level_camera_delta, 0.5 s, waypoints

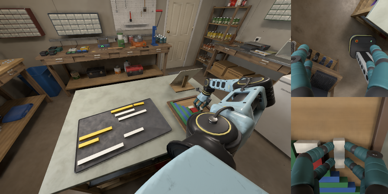R 428 574 526, 0 100 0, 95 0 30, 16, tips 19 -17 130, 19 16 131, -19 17 131, -19 -16 131. L -530 312 -154, 0 100 0, 68 0 73, 112, tips 19 66 131, 19 -66 131, -19 -66 131, -19 66 131. Base. Head -47 42. Camera 615, 0 67 74, 100 0 0

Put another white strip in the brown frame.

R499501500500499500498t500499500i500501500m500501500r500499500 L500500500500500500500 B500500500 E504501
